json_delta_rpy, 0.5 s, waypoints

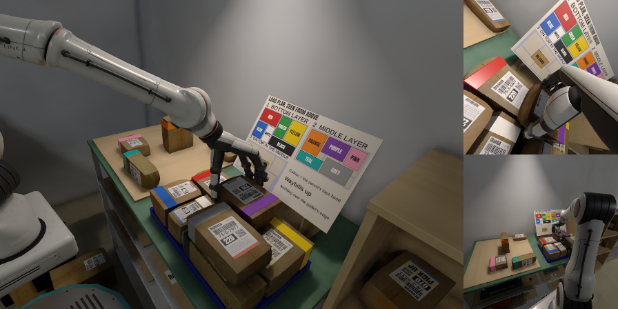R 557 -373 155, -7 -24 -97, 98 -18 -3, 127, tips 21 -6 177, 30 144 178, 6 141 178, -18 138 173, -39 138 151. Base. Camera 67 -735 625, 68 53 -51, 65 -76 8

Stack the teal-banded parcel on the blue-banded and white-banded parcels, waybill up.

{"arm": {"position": {"x": -9.0, "y": 55.6, "z": 49.0}, "rotation": {"roll": -3.7, "pitch": 0.4, "yaw": 0.5}, "grip": 0.96, "thumb": {"thumb_x": -0.2, "thumb_y": -3.3, "thumb_z": -1.3}, "index": {"index_x": 0.0, "index_y": 0.6, "index_z": 0.2}, "middle": {"middle_x": 0.0, "middle_y": -0.8, "middle_z": -1.0}, "ring": {"ring_x": -0.1, "ring_y": 1.6, "ring_z": 0.1}, "little": {"little_x": -0.1, "little_y": 2.8, "little_z": -1.4}}, "base": {"forward": -0.2, "left": -0.2, "turn_left": 0.0}}
